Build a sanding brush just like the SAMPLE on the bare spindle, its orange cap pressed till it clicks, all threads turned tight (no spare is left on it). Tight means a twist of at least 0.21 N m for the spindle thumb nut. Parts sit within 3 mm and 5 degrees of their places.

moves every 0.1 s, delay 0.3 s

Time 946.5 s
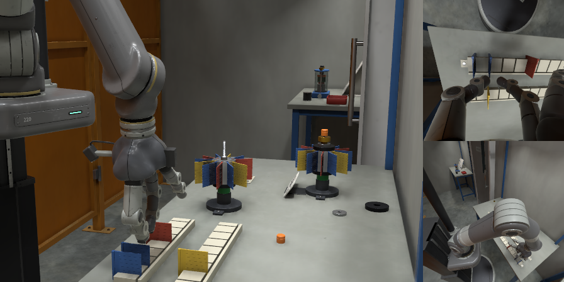C512 R469593485504599513525487596013t500481676i530621660m500517678r470625657e416442501

hold
hold
R501506500
R500511500t500504500i500503497m500495500
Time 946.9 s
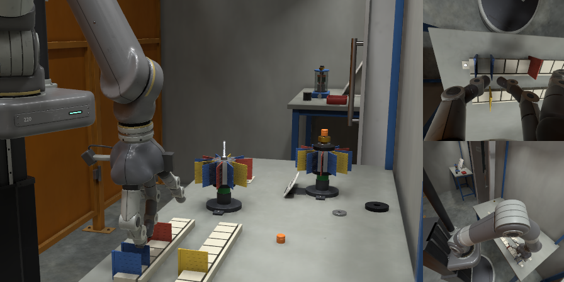C512 R469594485504599513525487596013t500481676i530621660m500517678r470625657e416443500

R500513500t500505500m500494500
R500511500t500505500m500494500
R500507500t500505500m500494500
R501503500t500505500m500495500
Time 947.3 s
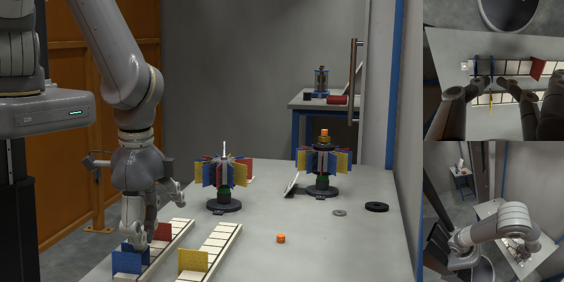C512 R469597484503599513525487596009t500482676i530621660m500515678r470625657e417445499

R500501500t500502500m500499500
Rt500506497i500503497m500489494r500497502
Rt500512494i500499501m500478489r500493506
Rt500517491i500495504m500471484r500492506
